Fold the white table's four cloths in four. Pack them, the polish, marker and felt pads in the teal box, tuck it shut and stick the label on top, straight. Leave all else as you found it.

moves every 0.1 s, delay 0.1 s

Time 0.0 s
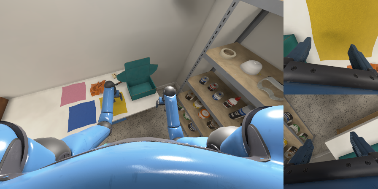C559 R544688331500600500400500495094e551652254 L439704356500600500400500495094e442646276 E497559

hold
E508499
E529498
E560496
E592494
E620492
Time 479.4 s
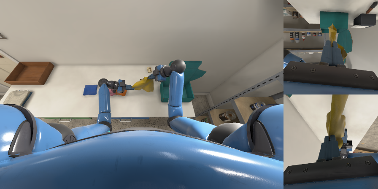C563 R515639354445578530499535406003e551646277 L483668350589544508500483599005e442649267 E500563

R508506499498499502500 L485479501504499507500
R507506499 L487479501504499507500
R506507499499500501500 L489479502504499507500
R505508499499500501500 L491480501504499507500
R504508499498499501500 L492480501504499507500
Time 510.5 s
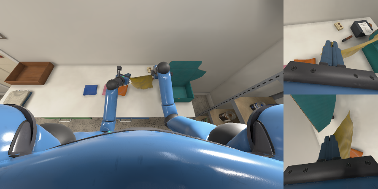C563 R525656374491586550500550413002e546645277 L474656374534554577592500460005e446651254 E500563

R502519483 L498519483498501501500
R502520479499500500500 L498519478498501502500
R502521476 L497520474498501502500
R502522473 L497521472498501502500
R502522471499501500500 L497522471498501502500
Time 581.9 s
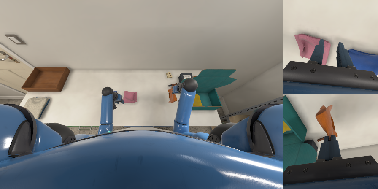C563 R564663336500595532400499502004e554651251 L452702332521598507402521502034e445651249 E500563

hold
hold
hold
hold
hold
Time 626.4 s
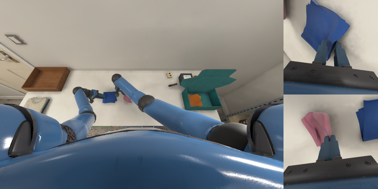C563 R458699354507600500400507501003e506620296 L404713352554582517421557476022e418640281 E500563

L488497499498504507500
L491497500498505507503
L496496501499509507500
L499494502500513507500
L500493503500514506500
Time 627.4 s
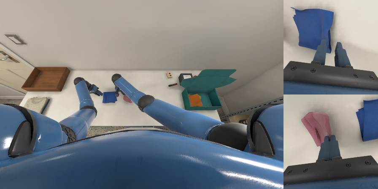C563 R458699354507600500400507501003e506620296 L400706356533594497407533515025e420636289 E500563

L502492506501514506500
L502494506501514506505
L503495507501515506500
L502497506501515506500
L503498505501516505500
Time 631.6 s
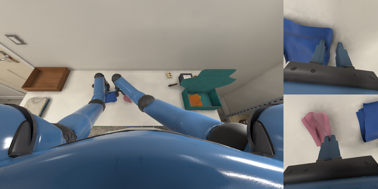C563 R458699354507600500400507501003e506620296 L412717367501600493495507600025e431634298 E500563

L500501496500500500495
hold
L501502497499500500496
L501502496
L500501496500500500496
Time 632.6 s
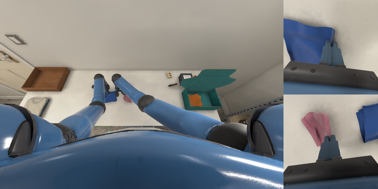C563 R458699354507600500400507501003e506620296 L412717365501600493495507600005e432636295 E500563

L500502496
L500502497500500500490
hold
hold
L501493496
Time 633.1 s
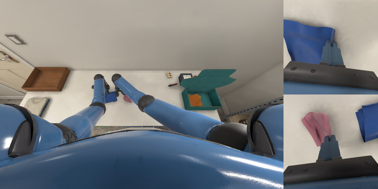C563 R458699354507600500400507501003e506620296 L412717364501600493495507600004e432637294 E500563

L501484495
L501480495
L502479494
L502479493
L502478493
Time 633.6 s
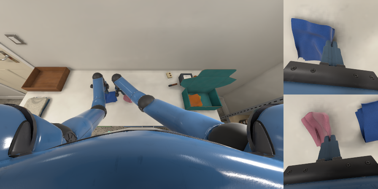C563 R458699354507600500400507501003e506620296 L413709362501600493495507600003e433639289 E500563

L502478492
L503480492499500500500
L502488494
hold
hold
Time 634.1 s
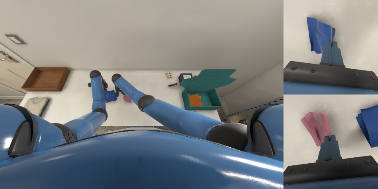C563 R458699354507600500400507501003e506620296 L414699358501600493495507600003e434642285 E500563

hold
hold
L500499500
R500495500e501495500 L500494500e500495500
R500486500e501487500 L500486500e500487500
R500479499e501482500 L500480500e500481500
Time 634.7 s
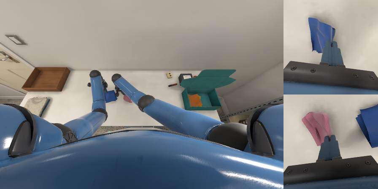C563 R458699354507600500400507501003e506620296 L414698358501600492495508600003e434643285 E500563

R501478499e501481499 L500478500e500479500
R501481499e501480500 L500480500e500480500
R500487500e500482501 L500486500e500484499
Re500491501
R500499500
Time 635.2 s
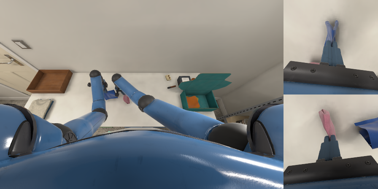C563 R458699354507600500400507501003e506620297 L414699358501600492495508600003e434642286 E500563

hold
hold
hold
L501499499
hold
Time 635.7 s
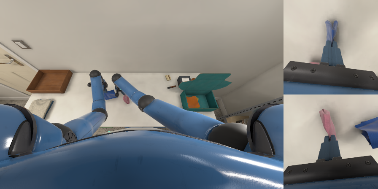C563 R458699354507600500400507501003e506620296 L414699358501600492495508600003e434642285 E500563

hold
R500500500
hold
hold
hold
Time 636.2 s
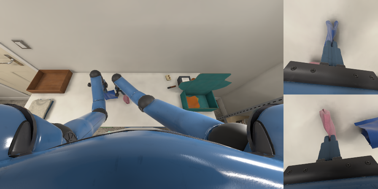C563 R458699354507600500400507501003e506620296 L414699358501600492495508600003e434642285 E500563

hold
R502488497502500501500 L501486496500495500500
R504476495503500502500 L503474492500490500500
R508473493504500502500 L505473490500488501500
R511475493504500502500 L506479490500488501500
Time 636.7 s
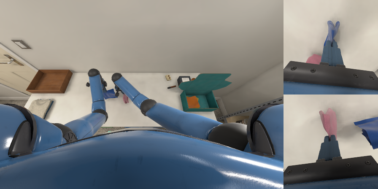C563 R460692352505600503400504501003e510625292 L415692356501600493485507599003e435642283 E500563

R514477493504499502500 L506485492501487500500
R517479495504500501500 L507491494503486500500
R522480495504500500500 L507494494503485500500
R527480495504500500500 L508494495503484500500
R531481495504500501500 L509495494504484500500
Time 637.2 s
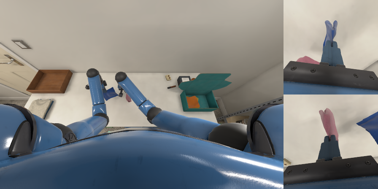C563 R469680349502599512400502501003e519635284 L418685352502600497459504591003e437645279 E500563

R534482494504500501500 L510495494504485501500
R535484494504500500500 L510496494503485501500
R535485495504500500500 L509497494503485500500
R533487496504500501500 L508497495504485500500
R531489496504500501500 L508497495504484500500
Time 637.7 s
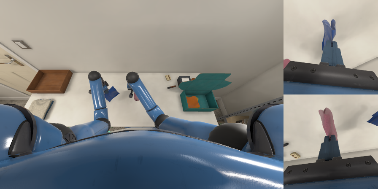C563 R488671346500598520400500501003e530643276 L423683349501600505434497575003e439647272 E500563

R530491496503500500500 L508497495502484500500
R529492496502500499500 L508497495501485499500
R528493496502500499500 L508497495501485498500
R527493497502500500500 L508498495502484498500
R527493497502500500500 L508498494502484498500
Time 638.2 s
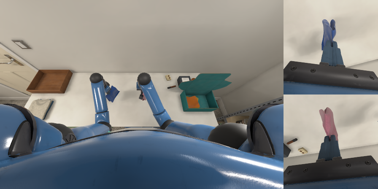C563 R504666344500597525400500501003e539647269 L428681346500600509415496552003e441649267 E500563

R527494496502500500500 L508497494501484498500
R527494496502500500500 L507497495501484498500
R527495497502501499500 L507498495501485498500
R527496497503501499500 L508499496502485498500
R527497497503500500500 L507499496502484499500
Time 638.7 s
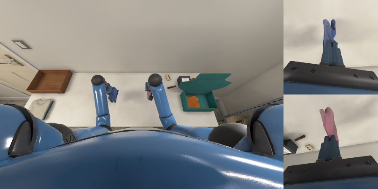C563 R519663342500596529400500501003e545649263 L432680343501599512403498524003e442650262 E500563

R526497498502500500500 L507499495501484499500
R524498498502500500500 L507498496501486498500
R515499498 L504499498501491499500
hold
hold
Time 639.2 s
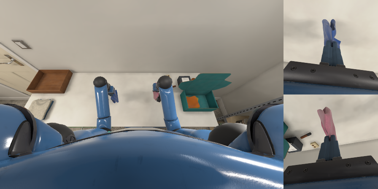C563 R530662341499595532400499501003e549650258 L435680342500599514400499501003e443650259 E500563

hold
hold
hold
hold
hold
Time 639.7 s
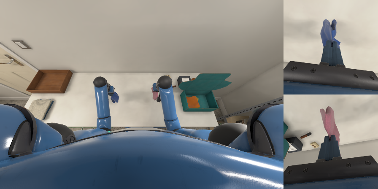C563 R530662341500595532400499501003e549650258 L435680341500599514400500501003e444650259 E500563

hold
hold
hold
hold
hold
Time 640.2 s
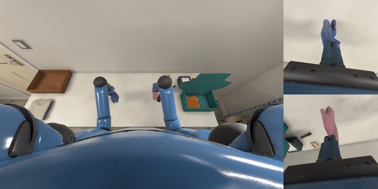C563 R530662341500595532400499501003e549650258 L435680341500599514400500501003e443650259 E500563

hold
hold
hold
hold
hold
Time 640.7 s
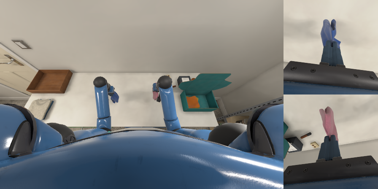C563 R530662341500595532400499501003e549650258 L435680341500599514400500501003e443650259 E500563

hold
hold
hold
hold
B500496500
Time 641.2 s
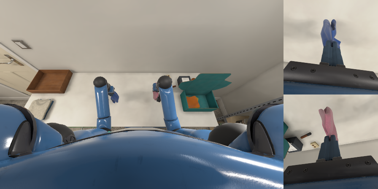C563 R530662341500595532400499501003e549650258 L435680341500599514400500501003e443650259 E500563

B499490500
B499483500
B499476500
B499469500
B498464499
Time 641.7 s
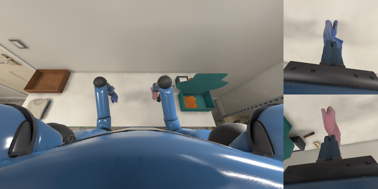C563 R531662341500595532400500501003e548650258 L436680341500599514400500501003e443650259 E500563

B497459499
B497454500
B497450500
B497447499
B497445499
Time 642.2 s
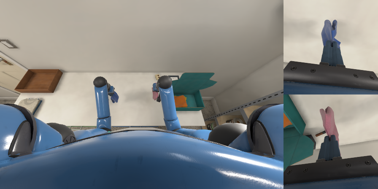C563 R530662341500595532400500501003e547650258 L435680341500599514400500501003e441650259 E500563

B497443500
B497442500
B497442499
B497443499
B497445500
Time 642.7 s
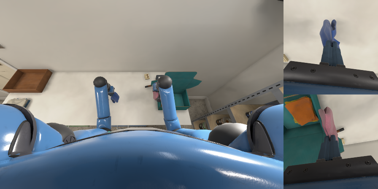C563 R530662341500595532400499501003e546650258 L435680341500599514400499501003e440650259 E500563

B497447500
B497451499
B498455499
B498460500
B498464500
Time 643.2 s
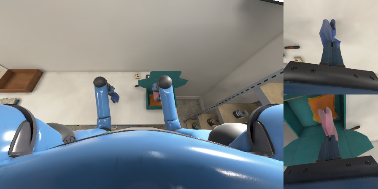C563 R530662341499595532400499501003e548650258 L435680341499599514400499501003e443650259 E500563

B498471500
B499477500
B499484500
B499490500
hold
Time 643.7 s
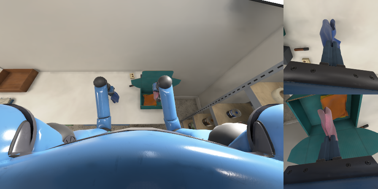C563 R530662341499595532400499501003e548650258 L435680341499599514400499501003e442650259 E500563

hold
hold
hold
hold
hold
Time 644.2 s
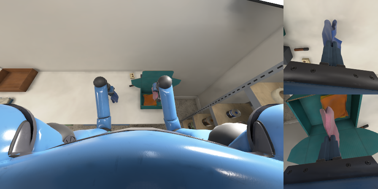C563 R530662341500595532400500501003e550650258 L435680341500599514400500501003e444650259 E500563

hold
hold
hold
hold
hold
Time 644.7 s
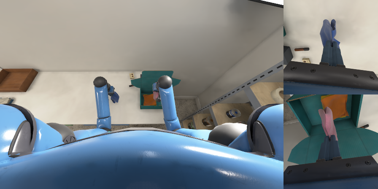C563 R530662341500595532400499501003e549650258 L435680341500599514400499501003e443650259 E500563

hold
hold
hold
hold
hold
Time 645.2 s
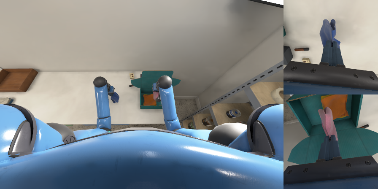C563 R530662341500595532400499501003e549650258 L435680341500599514400499501003e443650259 E500563

hold
hold
hold
hold
hold
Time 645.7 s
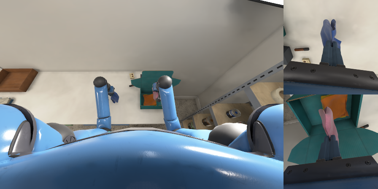C563 R530662341500595532400499501003e549650258 L435680341500599514400500501003e443650259 E500563

hold
hold
hold
hold
hold
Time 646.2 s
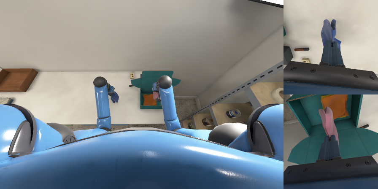C563 R530662341500595532400499501003e549650258 L435680341500599514400500501003e443650259 E500563

hold
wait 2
R501508504497500500500
R501517508494500500500
R502520510494500500500
R502519509494499499500
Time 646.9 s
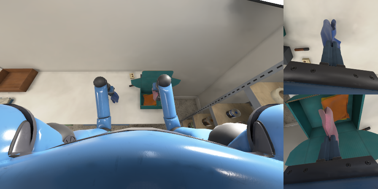C563 R531668344500597526400499501003e549650261 L435680341500599514400500501003e443650259 E500563

R503518507494499500500
R504517505494500500500
R505516505494500500500
R505516505494500500500
R505516504494500500500
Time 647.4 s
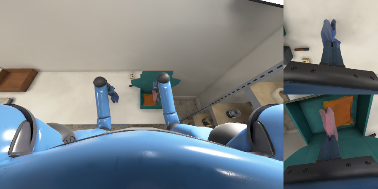C563 R533677347500599515400500500003e548649265 L435680341500599514400500501003e443650259 E500563

R505515503494500500500
R506514503495500500500
R506513503496500500500
R506513502496500500500
R506511501496500500500
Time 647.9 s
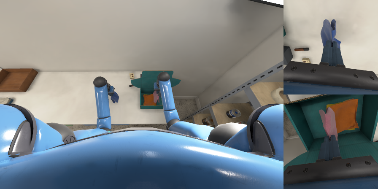C563 R536685349500600505400500500003e549648269 L435680341500599514400500501003e443650259 E500563

R504506501
R501502500
hold
hold
hold
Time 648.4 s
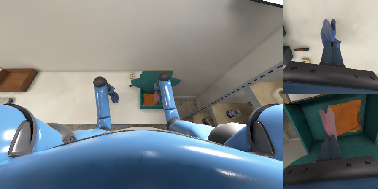C563 R537688349500600502400500500003e549647271 L435680341500599514400500501003e443650259 E500563

hold
hold
R501500499
hold
hold
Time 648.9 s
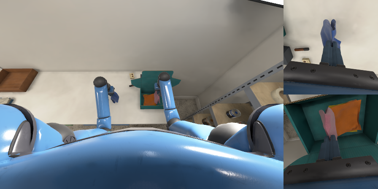C563 R537688349500600502400500500003e549648270 L435680341500599514400500501003e443650259 E500563

hold
hold
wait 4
R502502500499500499500
R503505500
R503506500499500499500
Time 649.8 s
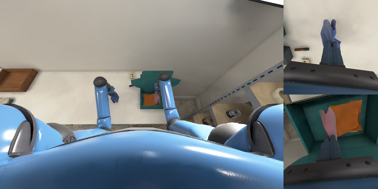C563 R538688349501600501400501500003e549647271 L435680341500599514400500501003e443650259 E500563

R502507500499500499500
R500509500499500498500
R497510500500500498500
R495510499500500498500
R494511499500500498500
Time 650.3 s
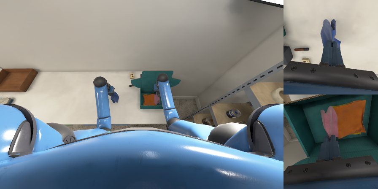C563 R538693349503600500400503500003e548647271 L435680341500599514400499501003e443650259 E500563

R493512500500500498500
R492512500500500498500
R491512500500500498500
R491511500500500498500
R490511500501500498500
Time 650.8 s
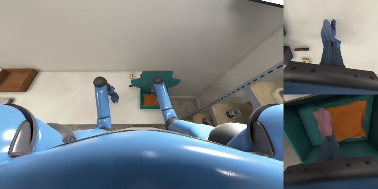C563 R533700349508600500400508500003e547647271 L435680341500599514400499501003e443650259 E500563

R490512500
R489511499500500499500
R488511500500500498500
R488511500500500498500
R488511500500500498500
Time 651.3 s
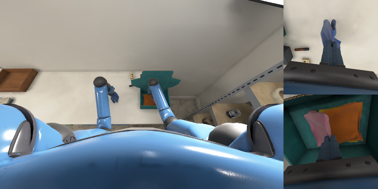C563 R527707349511599500401511500003e544647272 L435680341500599514400499501003e443650259 E500563

R488510500
R488510500500500499500
R488509499
R488508499
R488508500
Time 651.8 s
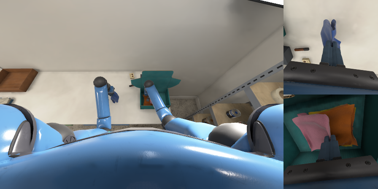C563 R521712349514599500401514500003e542646275 L435680341500599514400500501003e443650259 E500563

R488508500
R488508500
R487508500
R487507499
R488506499
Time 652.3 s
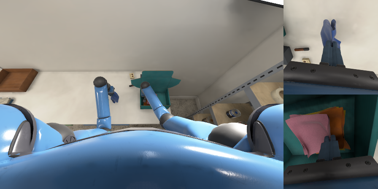C563 R514717349514599500401514500003e538644277 L435680341500599514400499501003e443650259 E500563

R493503500
hold
hold
hold
hold
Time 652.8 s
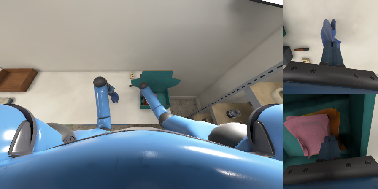C563 R511718349513599500401513500003e537644278 L435680341500599514400500501003e443650259 E500563

R500500500500500499510
R500500500500500499505
R499500500500500500509
hold
hold
hold
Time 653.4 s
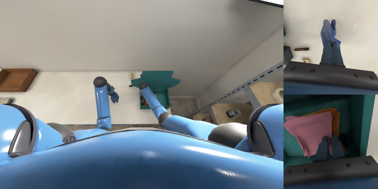C563 R511719349514599500401514500011e537643278 L435680341500599514400500501003e444650259 E500563

hold
hold
R500499500500500500506
R499499500
R498500500500500500503
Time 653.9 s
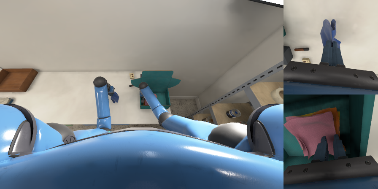C563 R511718349514599500401514500018e537643278 L435680341500599514400500501003e443650259 E500563

R497499499500500502500
R496497499500500503503
R496495500500500503500
R495493500500500503500
R497491500500500503500
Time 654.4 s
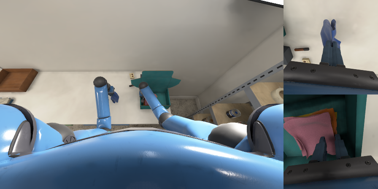C563 R509717349511599500401511500024e537644278 L435680341500599514400500501003e443650259 E500563

R499488500500500503500
R500486500
R500484500500500502503
R501482499501500503500
R503481499501500502505
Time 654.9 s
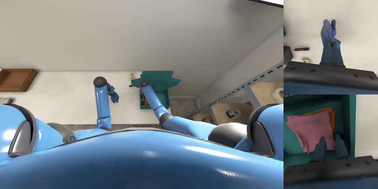C563 R508710349506600500400506500024e538644276 L435680341500599514400500501003e443650259 E500563

R506479498501500502500
R508476498501500502500
R511475498501500502500
R512476498501500502500
R508485498501500501500
